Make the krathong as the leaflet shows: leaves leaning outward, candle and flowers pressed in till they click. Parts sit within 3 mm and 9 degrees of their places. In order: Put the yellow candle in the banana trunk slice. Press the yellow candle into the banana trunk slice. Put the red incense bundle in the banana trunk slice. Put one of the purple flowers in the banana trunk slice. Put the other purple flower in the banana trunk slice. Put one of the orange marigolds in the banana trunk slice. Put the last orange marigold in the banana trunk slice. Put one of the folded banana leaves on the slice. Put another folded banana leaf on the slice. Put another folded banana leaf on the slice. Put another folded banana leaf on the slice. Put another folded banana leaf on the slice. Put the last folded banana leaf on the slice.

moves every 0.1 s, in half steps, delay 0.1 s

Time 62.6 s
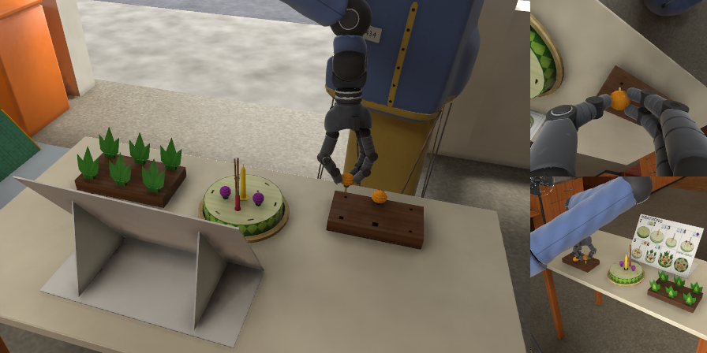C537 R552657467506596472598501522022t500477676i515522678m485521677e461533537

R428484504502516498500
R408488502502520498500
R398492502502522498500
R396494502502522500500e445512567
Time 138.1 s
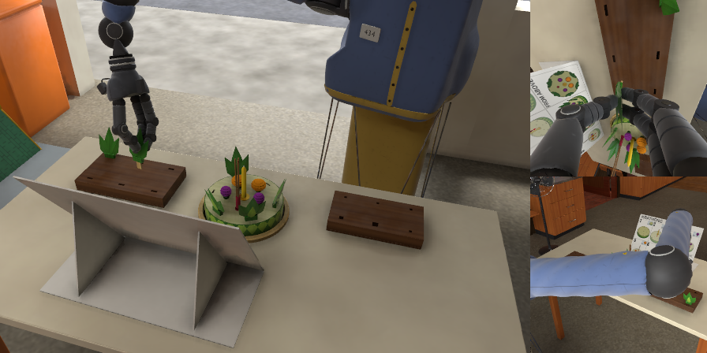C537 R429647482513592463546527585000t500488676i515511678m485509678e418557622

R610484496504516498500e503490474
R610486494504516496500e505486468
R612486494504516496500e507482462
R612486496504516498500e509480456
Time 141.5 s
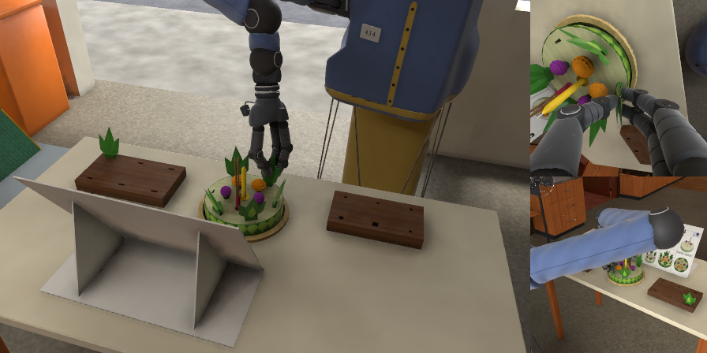C537 R507661477506593465568522570000t500488676i515510678m485509678e428550579

Rt500519491i500480491m500485494
Rt500516493i500484493m500488495
Rt500505498i500495498m500496499
R502498502t500499500i500501500m500501500
Rt500498500i500502500m500502500
Rt500497500i500503500m500504500
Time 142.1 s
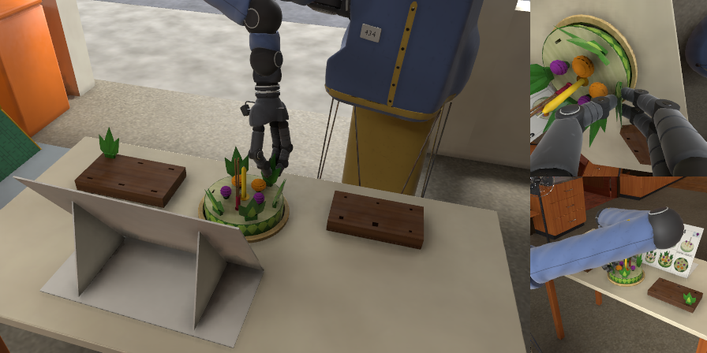C537 R507661477506593465568522570001t500487676i515511678m485509678e428550579

Rt500496500i500504500m500504500
Rt500495500i500504500m500506500
Rt500497500
Rm500503500
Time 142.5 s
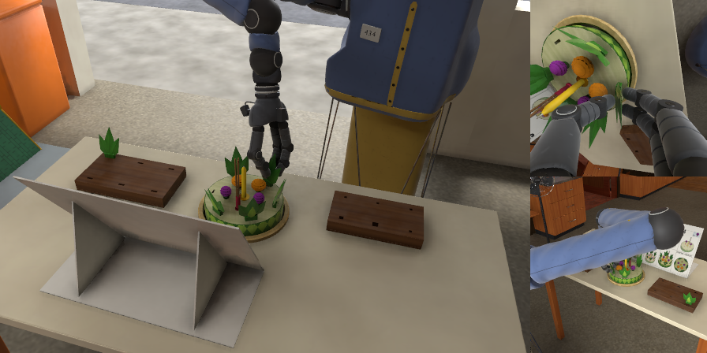C537 R507662477506593465568522570011t500482677i515516678m485515678e428550579

R502494500
R504484504
R508468508
R514448512
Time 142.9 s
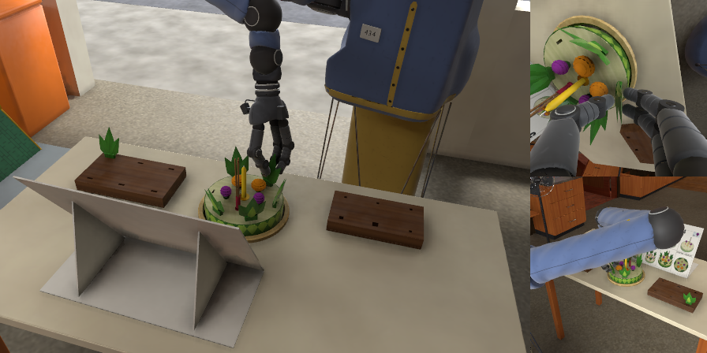C537 R507660478506593465568522570013t500481676i515517678m485517678e428550580

R514436514e504466522
R504436516e503466532
R488446518e495478542
R456460523e481498564
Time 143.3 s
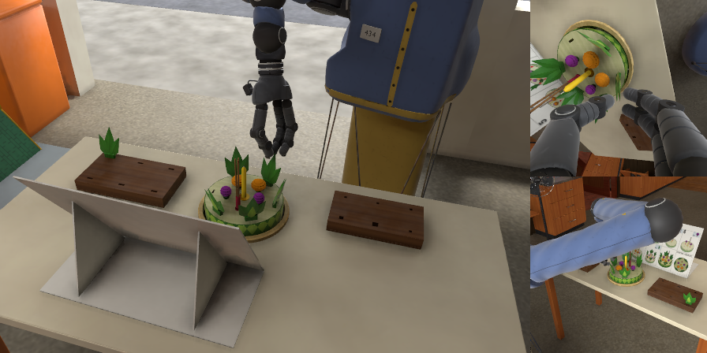C537 R509647481506593464568522570013t500481676i515517678m485517678e429543584

R427474528e472514585
R407484532e468528599
R401490530e470532599
R399496530e474536595
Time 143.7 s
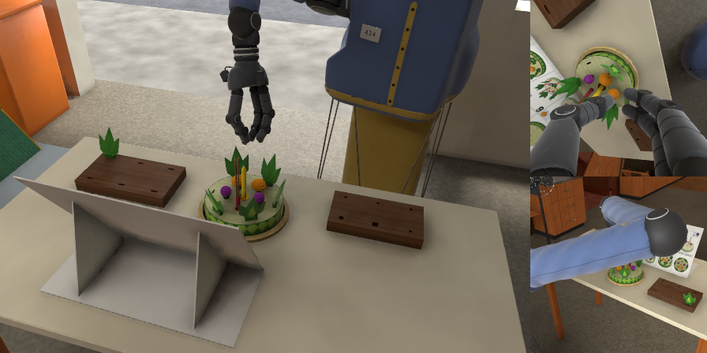C537 R495642486506593465568522570013t500481676i515517678m485517678e424544601

R397498528e478536590
R397500530e482536586
R397498528500498502500e486534580
R395498530498490502500e490536582
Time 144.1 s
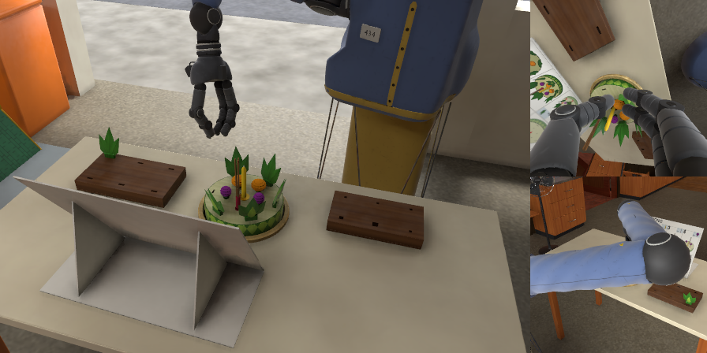C537 R472642493507593465568522570013t500481676i515517678m485517678e420551620

R397500530498484502500e492538578
R395500530496480504500e496536572
R397498528496478504500e497532562
R397498530496476502500e499530554
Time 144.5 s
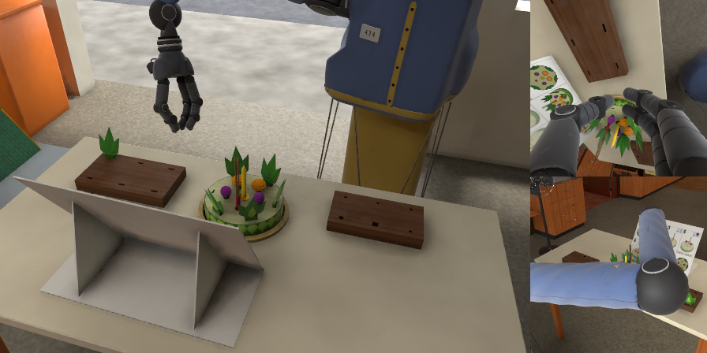C537 R446643500510593464558524578013t500481676i515517678m485517678e419558636

R397498530498478502500e499526544
R393498530496478502500e501520534
R397500528496478502500e501514524
R397500528496478502500e500510514
